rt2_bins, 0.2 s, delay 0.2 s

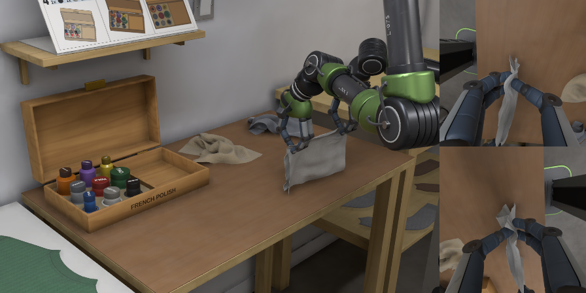R 333 -45 953, 1 0 -100, -100 4 -1, 0, tips 0 -7 142, 12 8 144, -12 9 144. L 332 160 952, 0 0 -100, 99 14 0, 0, tips 0 5 141, 12 -9 144, -12 -8 144. Base. Camera -589 1193 1527, 70 -60 -39, -64 -77 1

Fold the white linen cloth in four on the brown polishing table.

0 139 128 116 128 128 128 255 128 128 128 128 128 128 128 128 128 139 128 116 128 128 128 255 128 128 128 128 128 128 128 128 128 128 128 128
